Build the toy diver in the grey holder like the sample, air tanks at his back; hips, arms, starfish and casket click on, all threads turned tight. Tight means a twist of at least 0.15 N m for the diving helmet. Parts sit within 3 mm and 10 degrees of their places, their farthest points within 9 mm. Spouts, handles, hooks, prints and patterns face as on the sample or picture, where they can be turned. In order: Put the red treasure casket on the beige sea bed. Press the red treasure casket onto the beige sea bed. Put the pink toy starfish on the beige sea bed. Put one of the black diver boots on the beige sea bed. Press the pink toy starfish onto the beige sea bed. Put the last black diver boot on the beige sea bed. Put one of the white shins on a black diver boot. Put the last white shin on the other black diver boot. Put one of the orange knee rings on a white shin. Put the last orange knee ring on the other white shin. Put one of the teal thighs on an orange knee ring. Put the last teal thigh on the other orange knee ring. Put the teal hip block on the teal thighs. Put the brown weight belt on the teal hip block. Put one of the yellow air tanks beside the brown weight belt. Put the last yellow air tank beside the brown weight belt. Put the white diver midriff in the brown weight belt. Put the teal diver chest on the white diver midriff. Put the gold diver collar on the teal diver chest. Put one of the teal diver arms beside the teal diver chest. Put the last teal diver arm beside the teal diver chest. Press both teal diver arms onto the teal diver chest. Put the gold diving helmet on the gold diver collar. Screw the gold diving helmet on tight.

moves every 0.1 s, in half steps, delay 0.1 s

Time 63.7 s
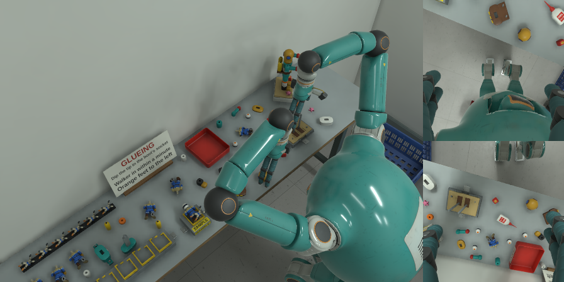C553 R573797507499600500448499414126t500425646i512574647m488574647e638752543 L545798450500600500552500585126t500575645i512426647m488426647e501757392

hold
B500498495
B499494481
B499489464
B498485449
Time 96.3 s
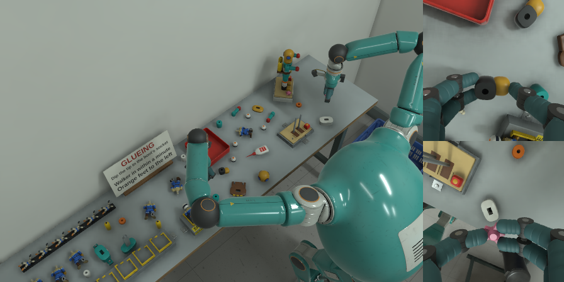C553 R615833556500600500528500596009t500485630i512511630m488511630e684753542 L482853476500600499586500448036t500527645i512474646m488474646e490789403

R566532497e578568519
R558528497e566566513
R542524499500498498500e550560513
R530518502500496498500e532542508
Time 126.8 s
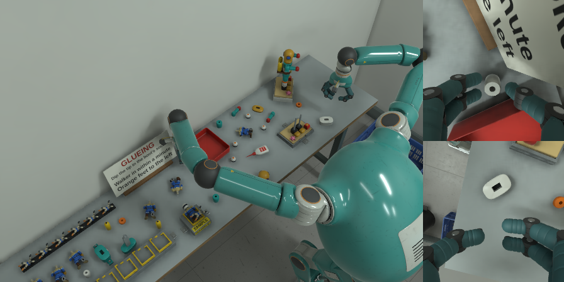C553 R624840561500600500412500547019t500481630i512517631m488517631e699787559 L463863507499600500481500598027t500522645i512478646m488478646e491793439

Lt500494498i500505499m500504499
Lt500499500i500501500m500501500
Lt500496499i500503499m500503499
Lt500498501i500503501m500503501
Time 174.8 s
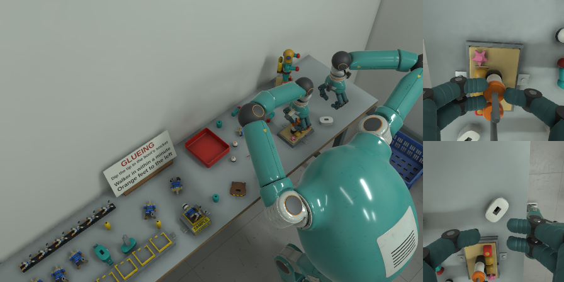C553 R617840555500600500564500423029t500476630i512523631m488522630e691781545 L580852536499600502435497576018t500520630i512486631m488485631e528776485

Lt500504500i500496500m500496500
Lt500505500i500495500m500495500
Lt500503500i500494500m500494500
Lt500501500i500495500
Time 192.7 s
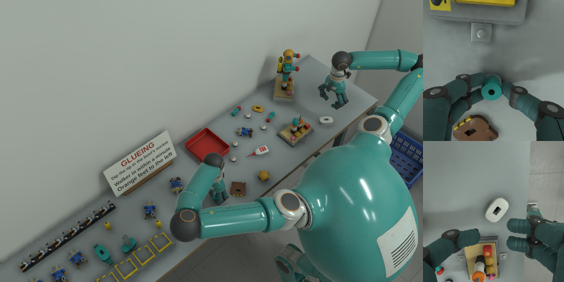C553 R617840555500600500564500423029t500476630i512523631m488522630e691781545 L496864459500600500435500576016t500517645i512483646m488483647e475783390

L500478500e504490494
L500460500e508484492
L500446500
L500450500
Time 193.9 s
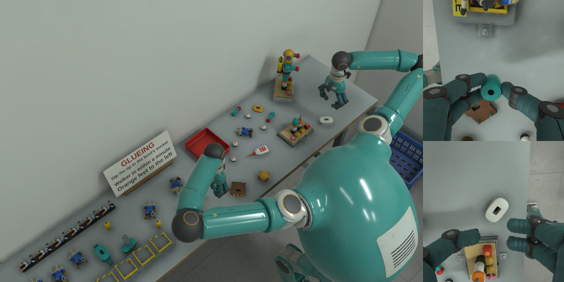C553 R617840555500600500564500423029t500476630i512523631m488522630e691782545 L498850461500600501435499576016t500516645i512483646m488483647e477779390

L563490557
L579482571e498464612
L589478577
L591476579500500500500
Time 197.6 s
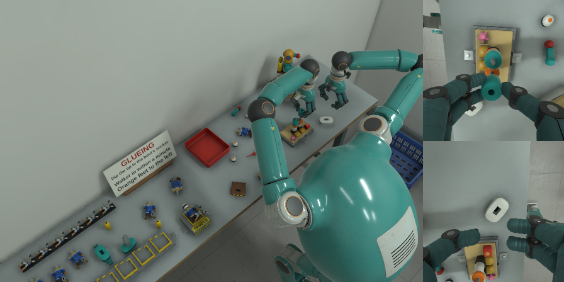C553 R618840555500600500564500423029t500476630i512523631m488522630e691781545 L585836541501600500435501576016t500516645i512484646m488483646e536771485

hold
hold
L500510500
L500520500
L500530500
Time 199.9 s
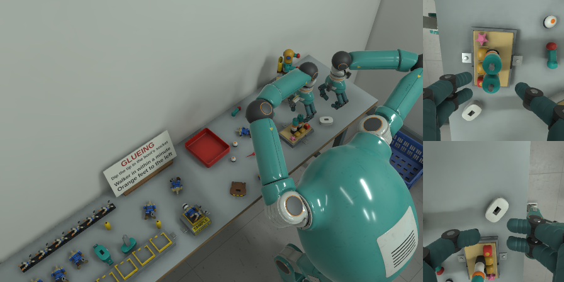C553 R618840555500600500564500423029t500476630i512523631m488522630e691781545 L583838540500600500435500576060t500539646i512462647m488462647e535773485

L444482469500512500500e440478471
L421496457500516500500e419480461
L405500447500520500500
L397504442500522500500
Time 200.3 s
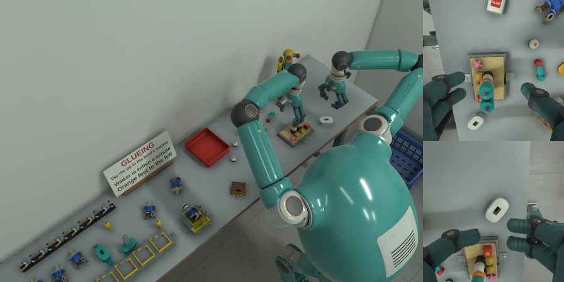C553 R618840555500600500564500423029t500476630i512523631m488522630e691781545 L569834532500600501444500583070t500544646i512457646m488457646e522767479

L395504440498524500500
L393502440498524500500
L393504442498522500500
L393504442500522500500e425508417
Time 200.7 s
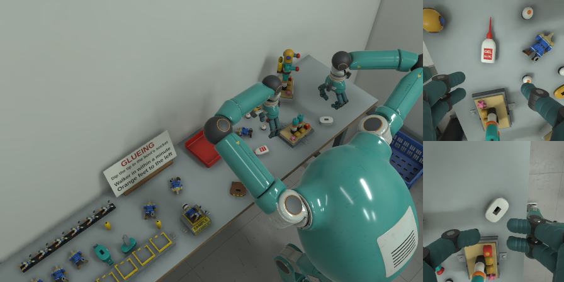C553 R618840555500600500564500423029t500476630i512523631m488522630e692781545 L543835517501600500462500592070t500544646i512457646m488457646e495768460

L393502440500524500500e433508411
L393502440498524500500e439514409
L393502440498522502500e447518409
L393502442500522502500e455518405
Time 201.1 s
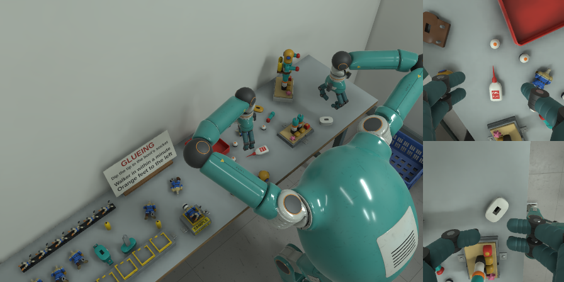C553 R617840555500600500564500423029t500476630i512523631m488522630e692781545 L519835504501600500479500598070t500544646i512457646m488457646e482771439

L393504442500524500500e465518409
L393504440498524500500e473516408
L393502438500524502500
L401502429500524502500
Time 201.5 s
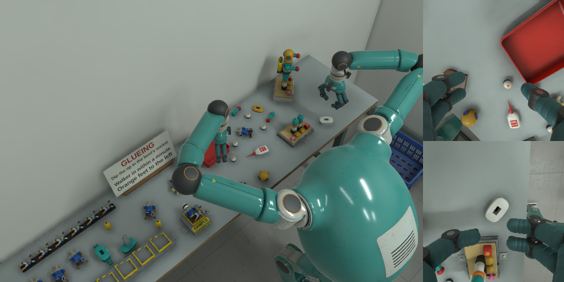C553 R617840555500600500564500423029t500476630i512523631m488522630e692781545 L495836490501600500497500600070t500544646i512457646m488457646e475775418

L407504421500524500500
L411504417500524500500
L413502415500524502500
L413502413500524502500
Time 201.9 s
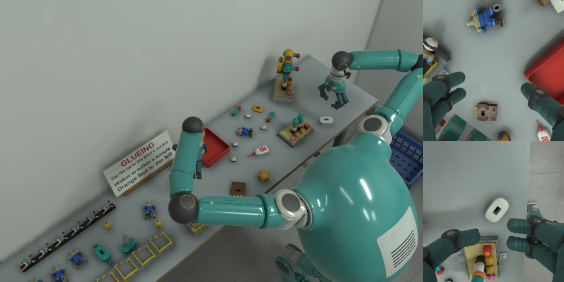C553 R617840555500600500564500423029t500476630i512523631m488522630e692781545 L478837474501600500513500599070t500544646i512457646m488457646e474779402

L415504413500524500500
L415504413500524500500
L413502413500522502500
L413502413498524502500
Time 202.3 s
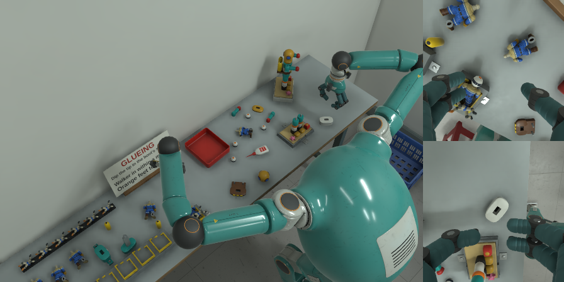C553 R617840555500600500564500423029t500476630i512523631m488522630e692781545 L456837452501600501532499595070t500544646i512457646m488457646e479783381

L413504413498524502500
L415504415500524500500
L415502413500524500500
L413502413500524502500
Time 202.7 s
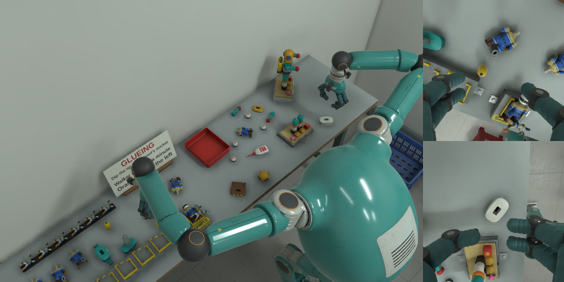C553 R618840555500600500564500423029t500476630i512523631m488522630e692781545 L439838435501600500547499588070t500544646i512457646m488457646e481784375

L415504415500524502500
L423504423500522502500
L433502435500518502500
L453502455500514502500
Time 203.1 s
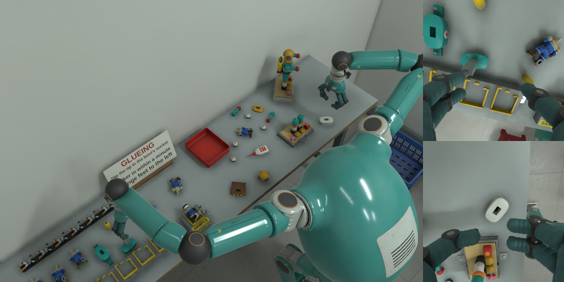C553 R617840555500600500564500423029t500476630i512523631m488522630e691781545 L422839417501600500561499580070t500544646i512457646m488457646e482785373

L472502472498508502500
L488500486498504502500
hold
hold
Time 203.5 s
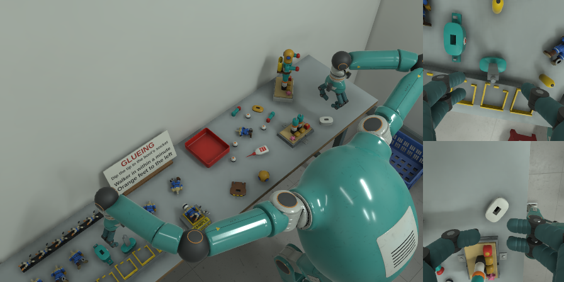C553 R617840555500600500564500423029t500476630i512523631m488522630e691781545 L416839411501600500565500576070t500544646i512457646m488457646e481785375

hold
L498510502
L498524502
L500542500
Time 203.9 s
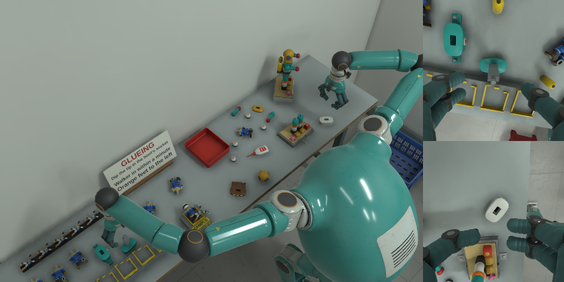C553 R618840555500600500564500423029t500476630i512523631m488522630e691781545 L416840411500600500565500576070t500544646i512457646m488457646e481785375

L500558500
L500566500502500502500
L498566500
L500562500500500500500
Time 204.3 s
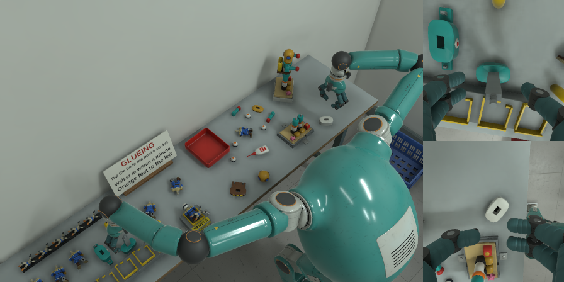C553 R617840555500600500564500423029t500476630i512523631m488522630e691781545 L416855411500600500565500576070t500544646i512457646m488457646e481787375

L500556502t500498500i500503500m500503500
L500542500t500496500
L500526500t500498500
L500512500t500496500i500503500m500503500
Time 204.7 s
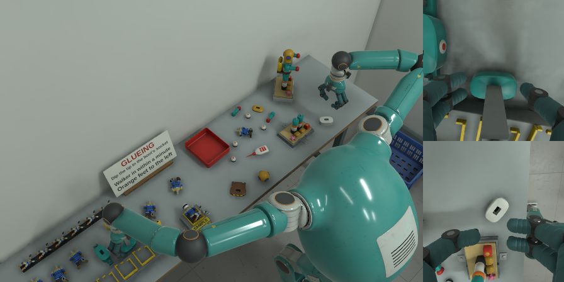C553 R617840555500600500564500423029t500476630i512523631m488522630e691781545 L416864411500600500565500576066t500542646i512459646m488459646e480788376

Lt500500499i500501500m500501500
Lt500501500
Lt500496500i500504500m500504500
Li500505500m500505500
Li500505500m500505500
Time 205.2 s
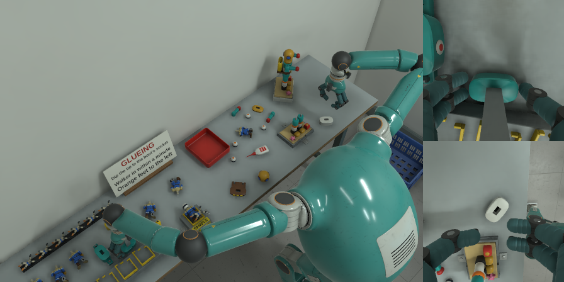C553 R618840555500600500564500423029t500476630i512523631m488522630e691781545 L416865412500600500565500576059t500539646i512462646m488462646e479789376

Lt500495500i500505500m500505500
Lt500499500i500505500m500501500
Li500505500
Lt500496500i500502500m500503500
Lt500491498i500504499m500506499
L500498500t500487498i500507499m500508499
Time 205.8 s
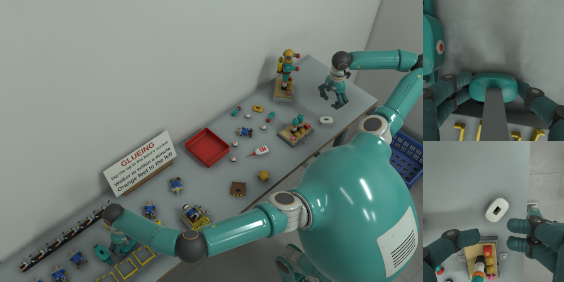C553 R617840555500600500564500423029t500476630i512523631m488522630e691781545 L416865412500600500565500576055t500537646i512466647m488464647e479789376

L500490500
L500478500i500509499m500509499
L500458500
L500444500
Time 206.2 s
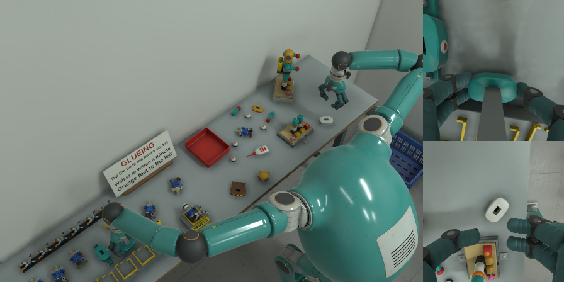C553 R617840555500600500564500423029t500476630i512523631m488522630e691781545 L416861412500600500565500576053t500535645i512466647m488465647e480788376

L500450500
L502466500
L500482500
hold
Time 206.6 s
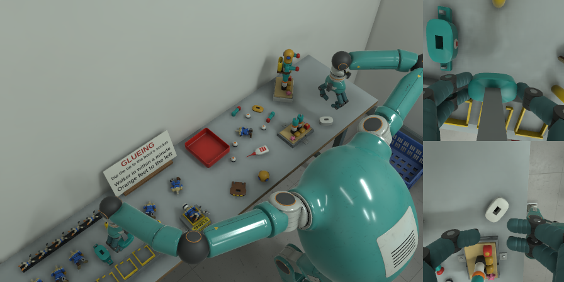C553 R617840555500600500564500423029t500476630i512523631m488522630e691781545 L416852412500600500565500576053t500536645i512466647m488465647e481787375

hold
hold
L512500508
L526498518
L546492533500502500500
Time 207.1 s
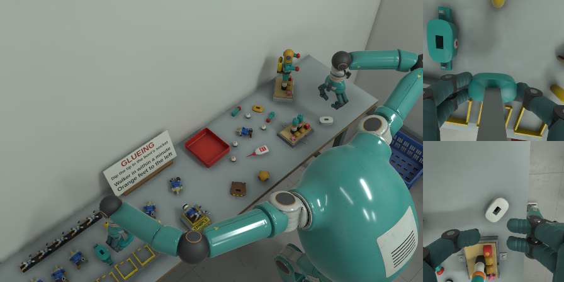C553 R617840555500600500564500423029t500476630i512523631m488522630e691781545 L417852412500600500565500576053t500536645i512466647m488465647e481786374

L567490549
L585488561500502500500
L595486569
L599486571500502498500
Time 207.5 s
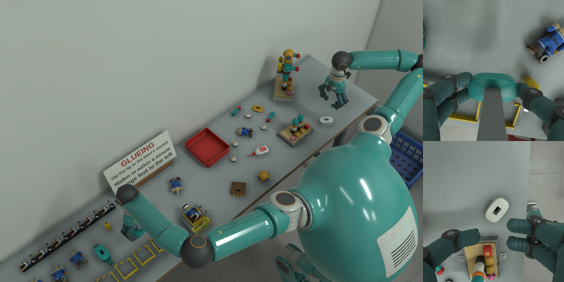C553 R617840555500600500564500423029t500476630i512523631m488522630e691781545 L431850422499600500566501575053t500536645i512466647m488465647e484785370

L599488571500504498500
L599488571
L599486571500502498500
L599486573500502498500
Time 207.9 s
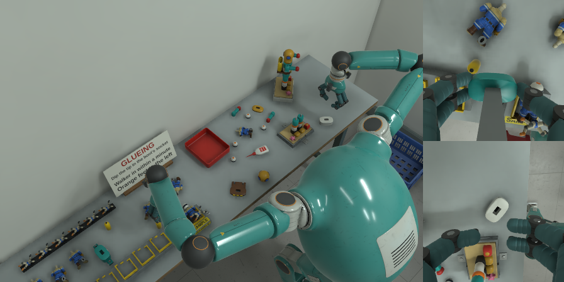C553 R617840555500600500564500423029t500476630i512523631m488522630e691781545 L453847438499600500568501574053t500536645i512466647m488465647e484784370

L597486573500502498500
L597486571500502498500e475498552
L597488571500502498500e475490562
L599486571e473494576
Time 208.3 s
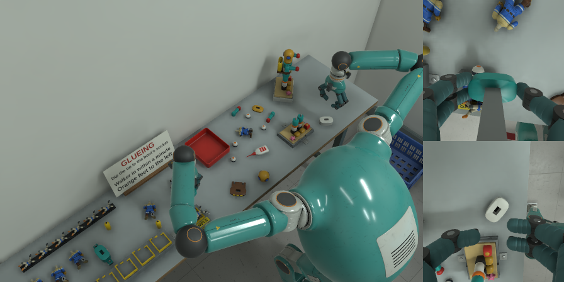C553 R617840555500600500564500423029t500476630i512523631m488522630e691781545 L477843456499600500569501572053t500536645i512466647m488465647e477783384

L599488571500502498500e475494586
L599488571500504498500e479494598
L599486571e486494606
L599486571e496490614
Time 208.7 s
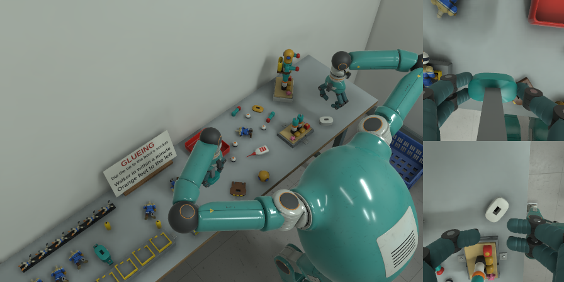C553 R617840555500600500564500423029t500476630i512523631m488522630e691781545 L496841470499600500570501571053t500536645i512466647m488465647e473783399

L599486571500502498500e506486618
L597486571e518484620
L597486571502502500500e530484620
L599488571502504500500e540486617
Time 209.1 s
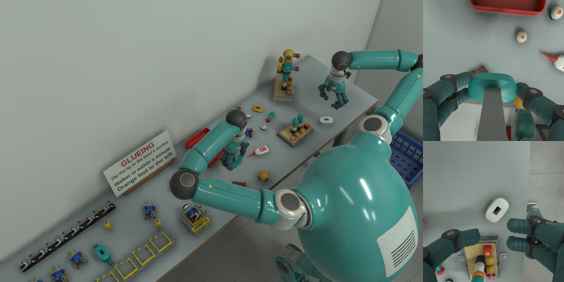C553 R617840555500600500564500423029t500476630i512523631m488522630e691781545 L521838488500600499571501570053t500536645i512466647m488465647e476779432

L599486571e550486613
L599486571e560482605
L599486571500502500500
L597488571500504500500
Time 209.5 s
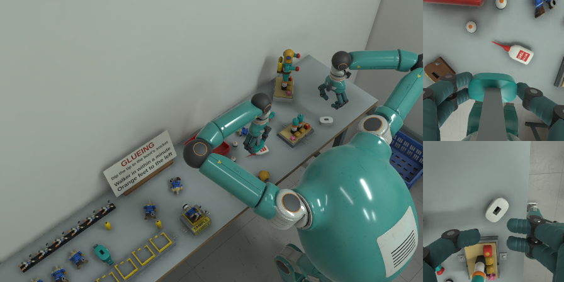C553 R617840555500600500564500423029t500476630i512523631m488522630e691781545 L543835504500600500573501569053t500536645i512466647m488465647e490775457

L593486569
L581488557
L567492547502502500500
L555494539
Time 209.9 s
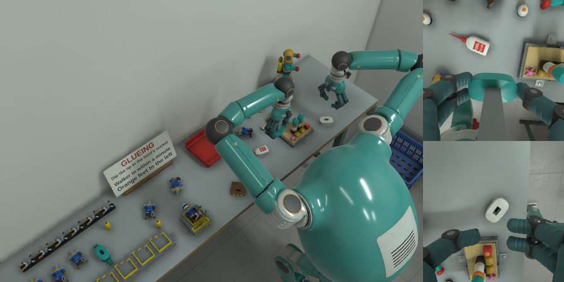C553 R618840555500600500564500423029t500476630i512523631m488522630e691781545 L562832517499600499574501568053t500536645i512466647m488465647e506774473

L546494533
L542494531502502498500
L542496531
L542498531
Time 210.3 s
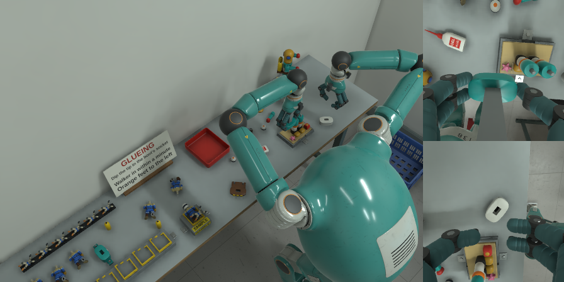C553 R617840555500600500564500423029t500476630i512523631m488522630e691781545 L571831524500600500575500567053t500536645i512466647m488465647e514774478

L544500531e550496521
L544504531500502500500
L540508529
L530512522
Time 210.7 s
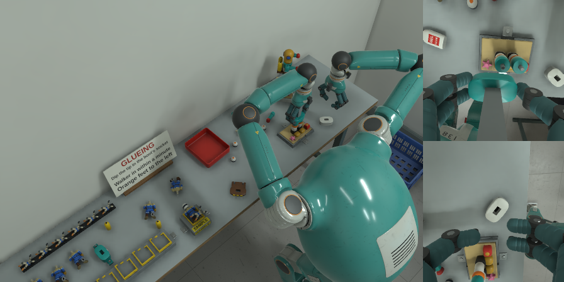C553 R618840555500600500564500423029t500476630i512523631m488522630e691781545 L581831531500600499575500566053t500536645i512466647m488465647e525775483

L520514514
L510510508
L502504502
hold
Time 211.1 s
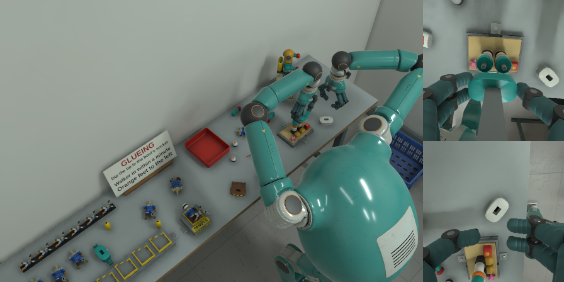C553 R617840555500600500564500423029t500476630i512523631m488522630e691781545 L586834535500600499575500566053t500536645i512466647m488465647e531777486

hold
L494500508502502500500
L488502514502502502500
L484504516
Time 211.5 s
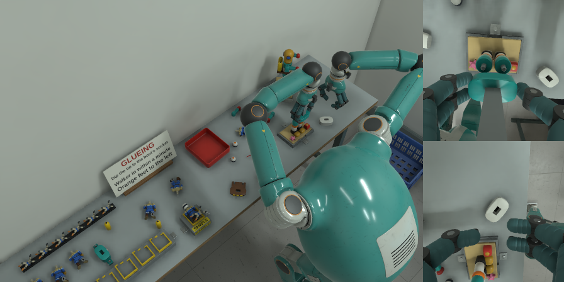C553 R618840555500600500564500423029t500476630i512523631m488522630e691781545 L586834536500600500576500565053t500536645i512466647m488465647e530777485

L486504514502500502500
L492508510
L496510504
L498512502
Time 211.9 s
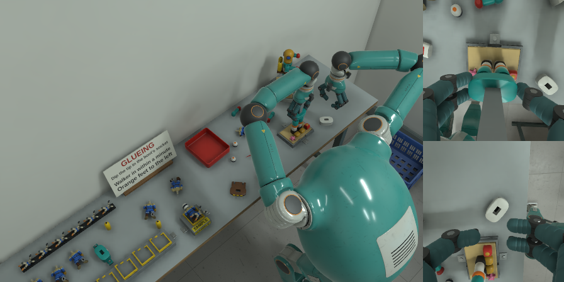C553 R617840555500600500564500423029t500476630i512523631m488522630e691781545 L583835539499600501576500565053t500536645i512466647m488465647e530778486

L500510500
L500506500
hold
hold
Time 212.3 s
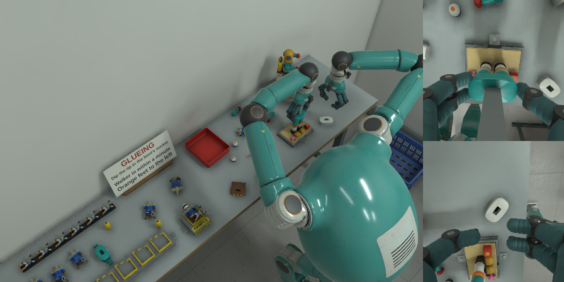C553 R618840555500600500564500423029t500476630i512523631m488522630e691781545 L583837539499600501576500565053t500536645i512466647m488465647e530779486

L500502500t500486497i500511497m500512498
L500504500t500476494i500519495m500519496
L500506500t500469490i500524493m500525494
L500508500
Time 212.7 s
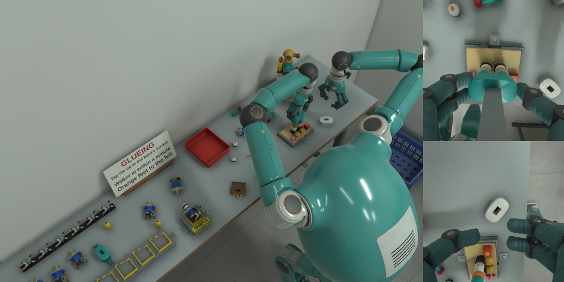C553 R618840555500600500564500423029t500476630i512523631m488522630e691781545 L583838539499600501576500565052t500535645i512467646m488465647e530779486

L500512500t500468489i500525493m500525493
L500516500
L500522500t500469490
L500528500
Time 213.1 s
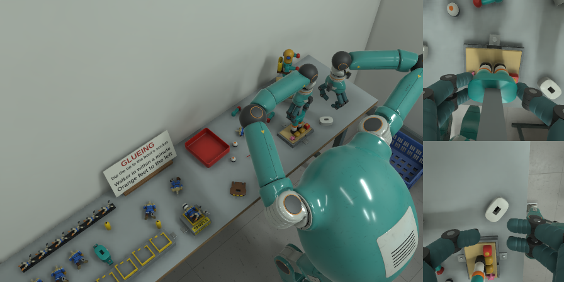C553 R618840555500600500564500423029t500476630i512523631m488522630e691781545 L583839539499600502576500565051t500534645i512467646m488465646e530780486

L500534500
L500536500
L500536500
Li500524495m500525495
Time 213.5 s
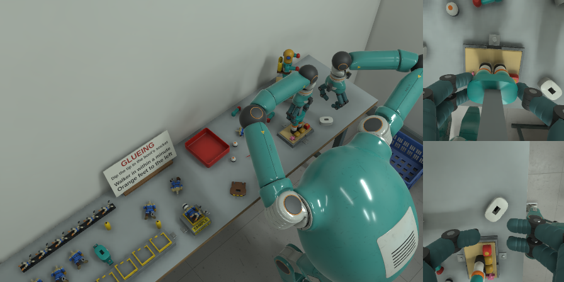C553 R618840554500600500564500423029t500476630i512523631m488522630e691781545 L583840539499600502576500565051t500534645i512467645m488466645e530780486

L500524500
L500512500
L500502500
L500496500t500476493i500519496m500519496
L500496500t500492498i500507499m500507499
